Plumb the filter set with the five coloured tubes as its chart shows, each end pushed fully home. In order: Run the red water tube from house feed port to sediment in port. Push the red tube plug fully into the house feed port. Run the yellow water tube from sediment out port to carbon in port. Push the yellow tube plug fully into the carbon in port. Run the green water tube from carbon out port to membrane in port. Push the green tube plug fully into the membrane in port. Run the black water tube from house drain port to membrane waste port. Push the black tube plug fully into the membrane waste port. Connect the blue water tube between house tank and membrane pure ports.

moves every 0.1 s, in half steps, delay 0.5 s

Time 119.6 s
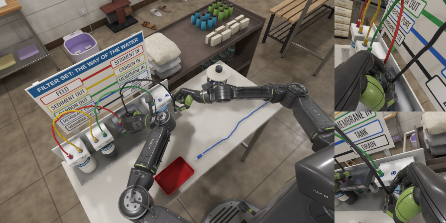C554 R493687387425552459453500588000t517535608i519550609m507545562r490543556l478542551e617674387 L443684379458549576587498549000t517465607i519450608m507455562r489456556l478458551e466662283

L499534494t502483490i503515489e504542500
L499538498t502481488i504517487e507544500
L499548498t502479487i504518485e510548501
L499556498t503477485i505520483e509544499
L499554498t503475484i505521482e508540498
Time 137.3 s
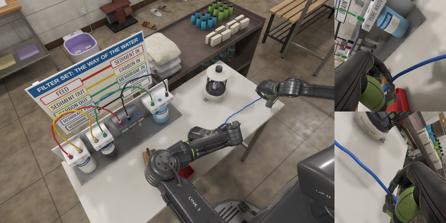C554 R602715419516598514441498581000t518535607i519550608m507545561r490543555l478543550e679659364 L509706354469595490575517436000t517466607i519450608m507455562r490457555l478458550e481641299

R406462468484502524500t502518489i503484488 L420452527540474492500
R406466468484502524500t502520487i504482486l501500500 L423458528540474492500
R403468467485502525500t503522485i505480484e445502533 L429464529540472492500
R404470469485504525500t503524483i505479482 L433470529540472492500
R403470470485504525500t504525482i506478481 L440476529540474492500t502484491i503514490
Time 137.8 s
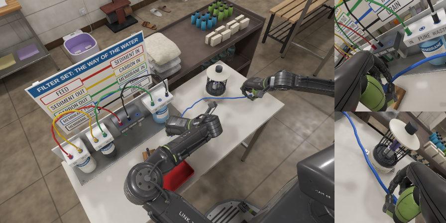C554 R577703410492600498443497582000t518535607i520550608m506545562r490543556l478542551e668661374 L488688362476595518590529466000t517466607i519450608m507455562r489456555l478458550e472634286

R402472468483502526500 L445482526541474494500t502486493i503512492
R401476471483502526500 L452488524541472494500i503512491
R402478473483502526500 L458492523540472492500t502486492
R400480474483504529500t504525482 L464494522540474492500
R401480475482504532500 L469500519540474492500
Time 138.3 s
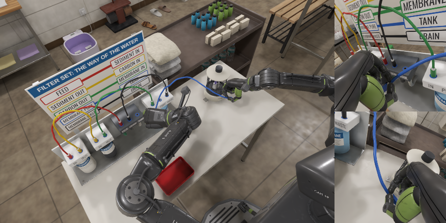C554 R550695402470594484447497584000t518536607i519550608m507545562r490543556l478542551e652663383 L468678371475586545596528501000t517466607i519451608m507455562r489456555l478458550e469638282

R406484479480504533500e440530506 L474502518538474493500t502487493
R416490488478504534500e447530501 L478506518535476493500
R430494496478504534500 L483512515527480495500e511538522
R446498504484504531500 L487522510515490498500e505544513
R464500510488504523500 L492524507e503538510
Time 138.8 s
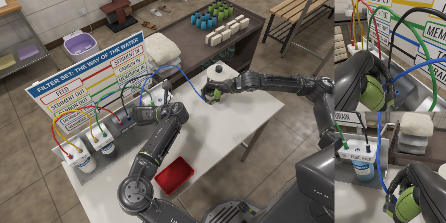C554 R522689394447580471449498586000t518536607i519550608m507545562r490543556l478542551e634669387 L456675379466567566593515533000t517465607i519451608m507455562r489456555l478458550e469645286

R484500505493502511500t503523485i505480484r500500499 L497512502500500500500e501520502
Rt502519488i504484487m500500499r500501498l500501499 Le502506503
R501500497t502514492i503487491
Ri503488491r500500499
Rl500499501
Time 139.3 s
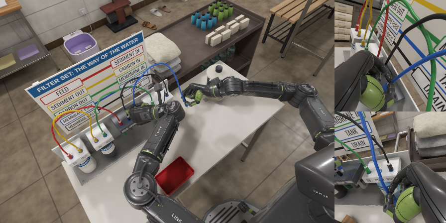C554 R502687393427555460452500588000t518536607i519550608m507545562r490543556l478542551e624677387 L451679384458552574587501549000t517465607i519451608m507455562r489456555l478458550e471655290

Rm500500501r500500501
L501498497502500499500
L503500501508500498500e497518499
Rl501500500e497502499 L505504504515500493500e499532498
L504508502513500495500
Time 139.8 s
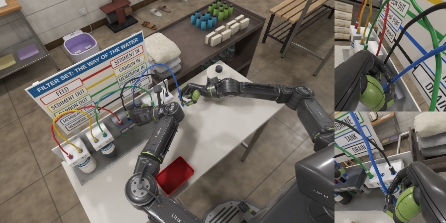C554 R501687393425552459453501588000t518535607i519550608m507545561r490544555l478543550e624678387 L450679385457552574587501549000t517465607i519451608m507455562r489456555l478458550e471655290

L500508500e501528497
L499510498e502528499
L501512497e503524501
L501512497e503522501
L501506497e503516501
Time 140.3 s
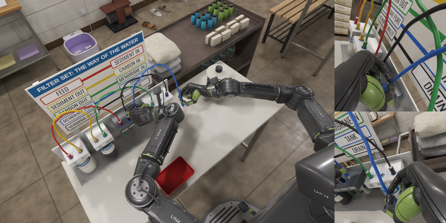C554 R501687393425552459453501588000t518535607i519550608m507545562r490544556l478542551e624678386 L451681386459548578587494549000t517465607i519451608m507455562r489456555l478458550e471660289

L501504497e503514501
Le503504505
hold
hold
hold
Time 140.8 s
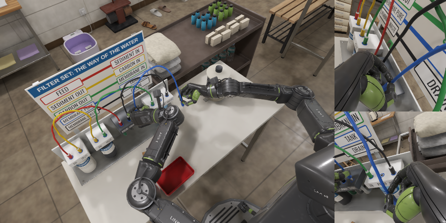C554 R501687393425552459453501588000t518535607i519550608m507545562r490544556l478542551e624678386 L451684386459547578587494549000t517465607i519451608m507455562r489456555l478458550e471666289

L499506494
L498516492e501520497
L498526492t502485492i503513491e503534498
L497534495t503483490i504515489e507546496
L498540497t503481489i504517487e511550498
L499548498t503479487i505518485e512544500
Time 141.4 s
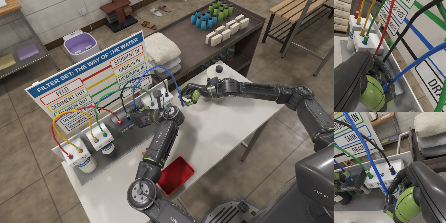C554 R501687393425552459453501588000t518535607i519550608m507545562r490544556l478542551e624678386 L451684386459547578587494549000t517465607i519451608m507455562r489456555l478458550e471666289

L499550498t503477486i505519484e512540500
L499556498t503475484i505521482e511538498
L499558498e511536498
L499554498e510534497
L499538498e510526501
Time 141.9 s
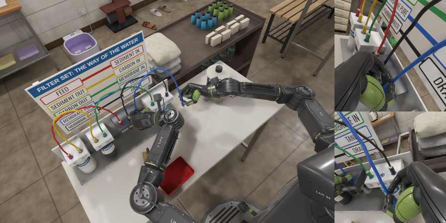C554 R501686393425552459453501588000t518535607i519550608m507545562r490544556l478542551e624678386 L451687385459545579587494549000t518465606i520451607m507455562r489456555l478458550e472675288

L499520498e507514503
L499504498
L499492498
L499490498
L501490497t504475483
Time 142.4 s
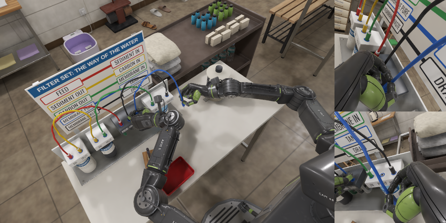C554 R501686393425552459453500588000t518535607i519550608m507545562r490544556l478542551e623678386 L451687385459544580587494549000t518465606i520451606m507455562r489456555l478458550e474679288

hold
Li505522480
L501492497500500500500t504474482
hold
Lt504475482i505521481l500500501
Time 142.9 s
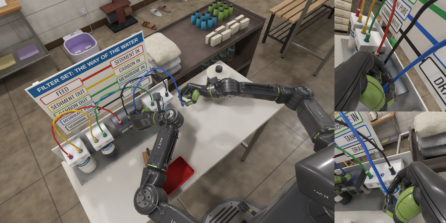C554 R500687394425552459453501588000t518535607i519550608m507545562r490544556l478542551e624678386 L451687385460548578587494549000t517465607i520451607m507455562r489456555l478458550e474679289

L501496497t503481487i503514487m500500503r500502502
L501500497t501494496i500499496m500500505r501504504l501502505
Lt500504499i498487500m500501509r500501506l502503506
R500496496500502500500 L501498495t501506500i498486500m500501506r500501505l501502507
R497488495502514499500 L502498492t501507501i498487501
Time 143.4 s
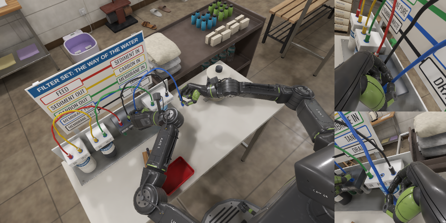C554 R501687393425552459453501588000t518535607i519550608m507545562r490544556l478542551e624678386 L451687385459548578587494549000t517464607i520451608m507455562r489456555l478458550e474679289

R491478493502528499500 L502498485t501503500i499490501m499500502r500500502
R483472494500538500500t502515491i503487490 L507498473i499493501m499500502r500500502
R476472496501540502500t502518489i504485488 L512498462i499495501m500500502r500500502
R471474499501540502500t502520487i504483486 L517498455500508500500i500499500m500500502r500500502
R467474503500540500500t503522486i505481484e425496491 L521498450498520501500i500503500r500500502e467506445
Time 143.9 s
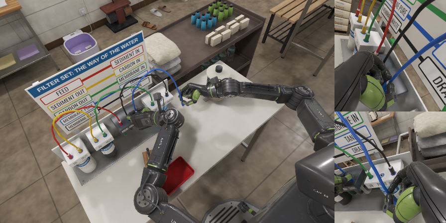C554 R501686394424552461454501589000t518535607i519550608m507545562r490544556l478542551e623678386 L451686385460547578587494549005t517468606i518440607m507456571r490459562l479461558e474679289

R464476506500540500500t503524484i505479482e421488489 L517498450498532501500i501505500e458502423
R464480506502538499500t504526482i506478480 L513498452499540503500e458500411
R462484507502538499500 L508498455499544503500
R464486510500540500500 L506498459498546504500i500501500
R467488511500540500500 L502496464498548504500
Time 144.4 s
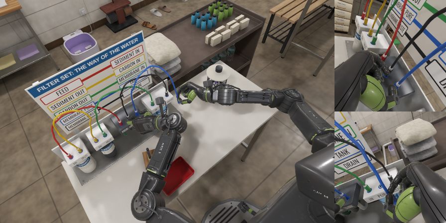C554 R495680395415552489487500599000t517536607i519550608m507545562r490544556l478542551e609680385 L455686377463547580589494545011t518470606i517432608m506456574r490459565l478461559e469681280

R469490511500538500500 L499496468499546503500
R474494511500538500500 L497496472499546503500e484472412
R477498512502540499500t503524484i505479482 L496496477498546501500
R481502511502540499500t503520487i505482485m500500499r499500499 L493496481497546502500
R482504509500538500500t503518489i504483487e435464455 L492496484498546504500
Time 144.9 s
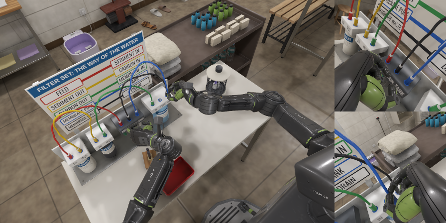C554 R485675398417552520523500597000t517536607i519550608m507545562r490544556l478542551e587677379 L458686366493548587600497509008t518470606i518436608m506456574r490459566l478461559e459680255

R486506508501534502500i504484487e445460459 L491496489499546503500
R491510508501530502500t502519488i504482486e455466460 L490496495499544503500
R496516505500518500500m500500501e472480473 L488496500499540503500
R501516502t502515492i503486490m500501500 L488494507499536503500e498494515
R504514502t502513493i503487491m500500501 L492494507499528503500
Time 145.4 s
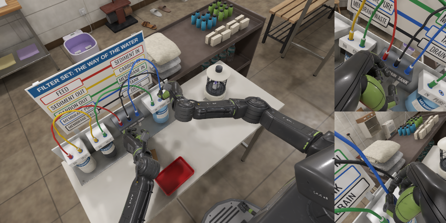C554 R478675403429552548556499583000t517536607i519550608m507545562r490544555l478542551e569671367 L458686359529550581594499467008t518470606i518436608m506456574r490459566l478461559e457673236

L502496503501516502500
Rt502514492
Rr500500501 L503496498500500500500
hold
hold
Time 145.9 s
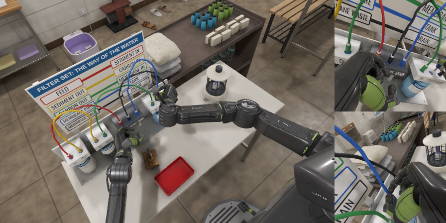C554 R476679404439551560569499572000t517536607i519551609m507546562r489544555l478542551e563667362 L456685358555551565576500435008t518470606i518436608m506456574r490459566l478461559e456668235

hold
hold
R505498501 L508498502
R507498500
hold
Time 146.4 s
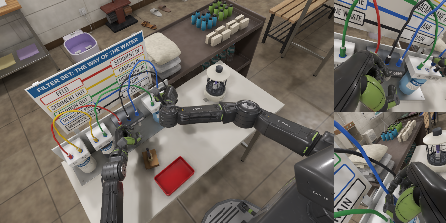C554 R476680404439552560569499572000t517536607i519551609m507545562r490543556l478542551e563667362 L456685358558552563574501432008t518470606i518436608m506456574r490459566l478461559e456668235

L504496500
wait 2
R503500501
R501506502502500503500
R498510504503500505500e496496498
R499512503e497492499
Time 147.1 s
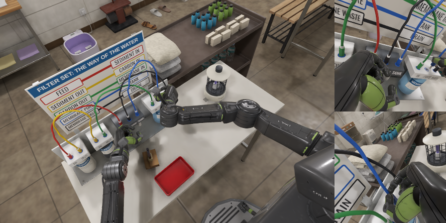C554 R476680405439552560569499572000t517536607i519551609m507545562r490543556l478542551e563667363 L456685359558552563574500432008t518470606i518436608m506456574r490459566l478461559e456668236

R503508501e496498498
R503510498e499500498
R503508498e499500498
Re498506497
R503500501500500500500
hold
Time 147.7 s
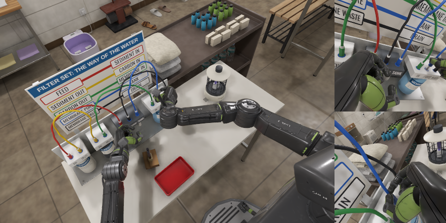C554 R475682405438549561569499572000t517536607i519551609m507545562r490543556l478542551e563667363 L456685359558552563574500432008t518470606i518436608m506456574r490459566l478461559e456668236

hold
hold
hold
R507506496
R509516495
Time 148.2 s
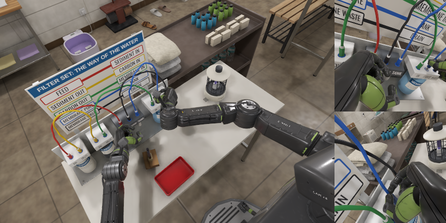C554 R475684405438549561569499572000t517536607i519551609m507545562r490543556l478542551e563667363 L456685358558552563574500432008t518470606i518436608m506456574r490459566l478461559e456668236

R508524498t502515491i503486489
R506532499t502517490i504484488
R504538500t502520488i504482486
R504546502t503522486i505481484
R502546503t503524485i505479482
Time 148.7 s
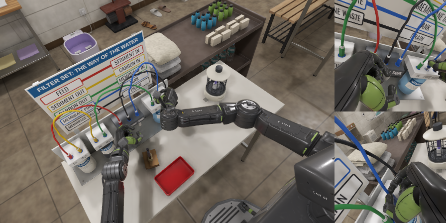C554 R476685405437549561569499572000t517536607i519551609m507545562r490543556l478542551e564668363 L456685358558552563574501432008t518470606i518436608m506456574r490459566l478461559e456668236

R502554503t503526483i505478481e499516494
hold
R502550503t503526484
R502536503
R502518503
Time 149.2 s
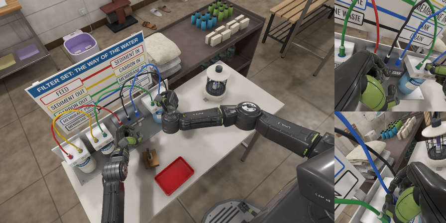C554 R476687404436547561569499572000t518535606i520550607m507545562r490543556l478542551e564671363 L457685358558552563574501432008t518470606i518436608m506456574r490459566l478461559e456668236

R502502503
R504488502
R504488502
R504488500t504525482
Ri506477479
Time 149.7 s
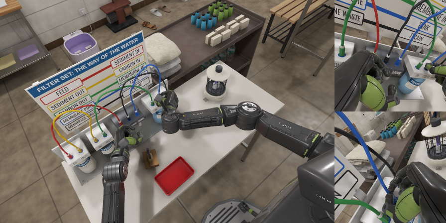C554 R476687404437548561569500572000t518535606i520550608m507545562r490543556l478542551e564670363 L457685358558552563574501432008t518470606i518436608m506456574r490459566l478461559e456669236

R503490498
Rt504525481
hold
hold
hold
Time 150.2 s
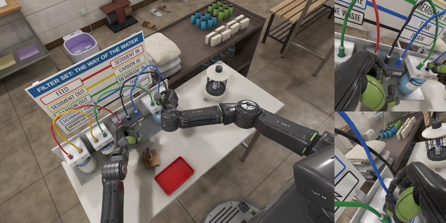C554 R476687405438550560569499572000t518536607i519550609m507545562r490543556l478542551e564669363 L456685359558552563574500432008t518470606i518436608m506456574r490459566l478461559e456668236

R503496498t504525482i506478480 L505498490
R503498498t503518488i504486487m500499503r500499502l500499501 L508498481
R505498497t501504497i501501496m500497505r500499504l501499503 L507496477
Rt500495499i499512499m500500507r500498508l501498505 L507494477
R507496496t500493499i498512499m500500505r500498507 L508492474
R514494492t500492500i498512500m500500506 L506492471t500501500i500499500
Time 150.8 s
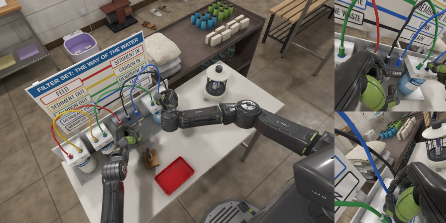C554 R476687405438549561569499572000t517537607i519550609m507545562r490543556l478542551e564669363 L456685358558552563574500432008t518470606i518436608m506456574r490459566l478461559e456668235

R523496484t500497500i498508500m500500502r500499503l500500502 L505492469
R531496477m500500504 L505490469t499503500i499497499
R546496468i500499500l500500502e526504524 L504488467
R560496459500498500500i500500501l501500503e538506533 L501488467t499504500i499496500
R572492457500486500500t500503499i500497499m500500499r500500499l501500501e561508547 L502486468
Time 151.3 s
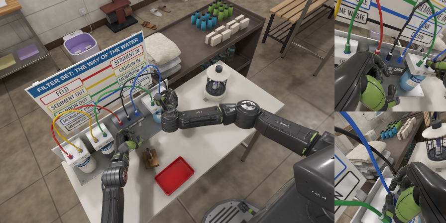C554 R476686404437549561569499572006t517532606i518562607m507544570r490541564l479539556e564669364 L457685352558551563574501432008t518470606i518436608m506456574r490459566l478461559e457667228

R577490458500472500500t500499500i500499500m499500500r500501500l500500501 L503486470t500503500i500497500
R581486463500460500500r500501500 L502486473i500498500
R578486467500454500500t500494501i500503501r500500501 L502490476t500503500i500497500
R574482467500452500500t499494501i499505501r500499500e615494548 L500490477
R569484468500452500500t499494500i499505500 L501492478t499503500
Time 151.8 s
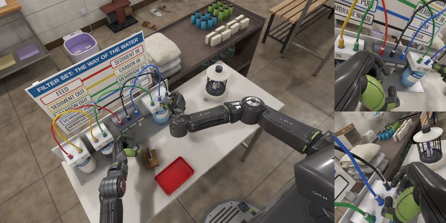C554 R487685396436549559568499574010t517530606i517566608m507544575r490540566l479539559e575671372 L457682343558552563574500433014t517474606i517432608m506456574r490459566l478461559e459665220

R566484470500454500500t499495500i499505500 L500492481i500499500
R556488473500458500500 L502494485t500501500
R536492483500474500500t500498500 L504496491
R515496493500490500500
hold
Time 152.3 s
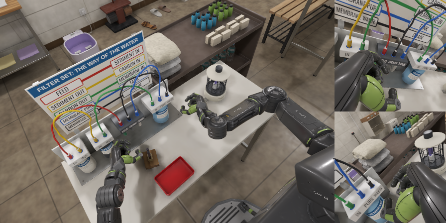C554 R507681385418549531535499594016t517525607i517569608m506543574r490540566l478539559e604672386 L457680336558552563574501432020t517478606i517428608m506456574r490459566l478461559e461663214

L500498500
hold
R504498500500500500500
hold
hold
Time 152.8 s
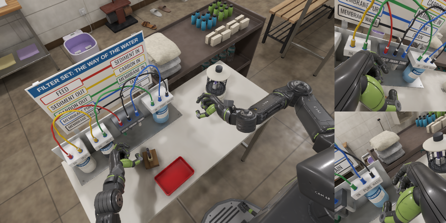C554 R516679380413549511512499599022t516521606i516573608m506543574r490540566l478539559e618671388 L457679334558552563574500432022t517479606i517428608m506456574r490459566l478461559e462663212

R502498499
hold
hold
hold
hold
hold
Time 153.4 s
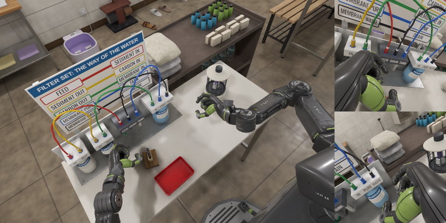C554 R516680380414549511512499599022t517521606i516573608m506543574r490540566l478539559e618671388 L457679334558551563574500432022t517479606i517428608m506456574r490459566l478461559e462663212

hold
hold
hold
hold
hold
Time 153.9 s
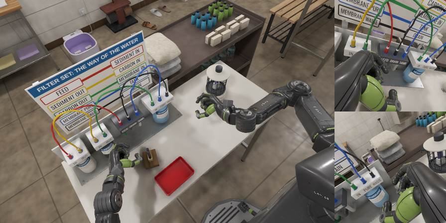C554 R516680380414549511512499599022t517521606i516573608m506543574r490540566l478539559e618671388 L457679334558551563574500432022t517479606i517428608m506456574r490459566l478461559e462663212

hold
hold
hold
hold
hold
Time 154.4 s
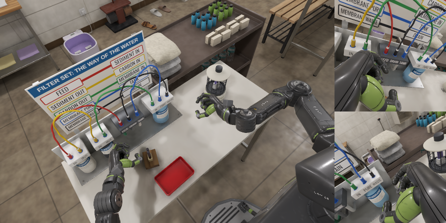C554 R516680380414549511512499599022t517521606i516573608m506543574r490540566l478539559e618671388 L457679334558551563574500432022t517479606i517428608m506456574r490459566l478461559e462663212

done
